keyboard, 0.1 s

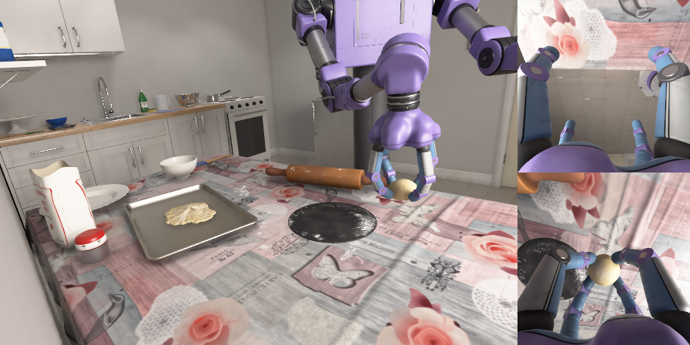R 297 266 625, 7 99 7, 22 6 -97, 49, tips 0 -34 178, 33 0 179, -1 35 179, -35 0 178. L 708 217 528, 0 100 0, -100 0 1, 195, tips 0 110 179, 110 0 179, 0 -110 179, -110 0 179. Camera 349, -3 30 95, 99 11 0

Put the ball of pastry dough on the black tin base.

R> a21 w5 x15
